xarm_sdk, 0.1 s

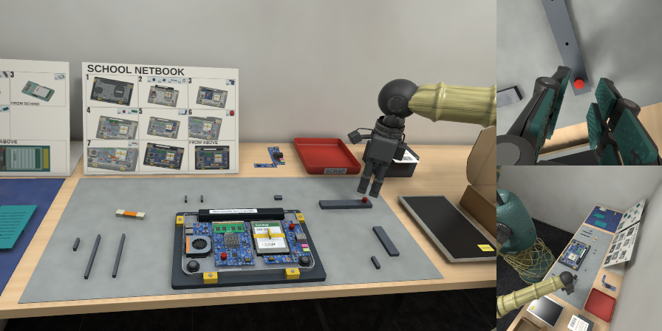R 681 -401 70, 1 0 -100, 68 -73 0, 30. Camera 135 186 540, 78 -35 -52, -36 -93 8
arm.set_servo_cartesian([680.9, -401.1, 69.8, 179.8, -0.2, 43.0])
arm.set_gripper_position(229)

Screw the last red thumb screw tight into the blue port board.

arm.set_servo_cartesian([681.2, -400.9, 66.6, 179.7, -0.2, 43.0])
